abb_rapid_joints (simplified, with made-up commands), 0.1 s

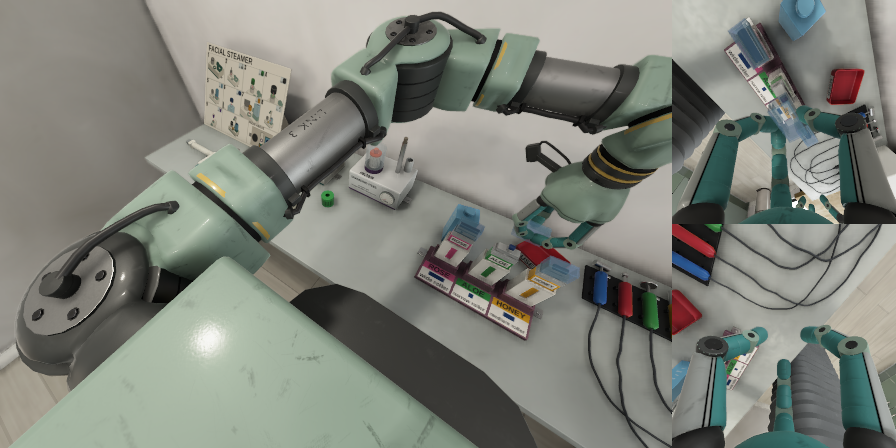R joints 95 71 -89 111 -125 116 -1, 422 -402 199, 0 1 -100, -100 -4 -1, 44, tips 0 -30 147, 26 15 147, -26 15 147. L joints 101 -4 -92 77 -118 107 47, 495 -110 235, 8 0 -100, 100 1 8, 17, tips 0 24 146, 7 -12 141, -6 -12 141. Torso joints 426. Base. Camera 85 37 601, 48 34 -81, 58 -82 -1
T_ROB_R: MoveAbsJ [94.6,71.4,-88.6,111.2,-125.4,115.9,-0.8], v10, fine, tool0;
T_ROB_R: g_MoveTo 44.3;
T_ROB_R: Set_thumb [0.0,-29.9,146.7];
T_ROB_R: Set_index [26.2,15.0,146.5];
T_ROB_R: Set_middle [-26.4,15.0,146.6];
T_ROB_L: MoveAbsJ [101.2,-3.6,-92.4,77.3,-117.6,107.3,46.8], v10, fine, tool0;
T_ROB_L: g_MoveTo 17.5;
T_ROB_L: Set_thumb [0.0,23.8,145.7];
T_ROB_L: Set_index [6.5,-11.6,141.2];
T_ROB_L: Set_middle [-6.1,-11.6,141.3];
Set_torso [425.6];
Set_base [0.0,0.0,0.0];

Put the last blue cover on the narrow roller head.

T_ROB_R: g_MoveTo 44.0;
T_ROB_R: Set_thumb [0.0,-30.4,146.8];
T_ROB_R: Set_index [26.5,15.5,146.3];
T_ROB_R: Set_middle [-26.8,15.6,146.4];
T_ROB_L: g_MoveTo 2.7;
T_ROB_L: Set_thumb [0.0,2.3,135.6];
T_ROB_L: Set_index [-2.4,2.3,133.6];
T_ROB_L: Set_middle [3.9,3.3,132.1];
Set_base [0.0,0.2,0.0];
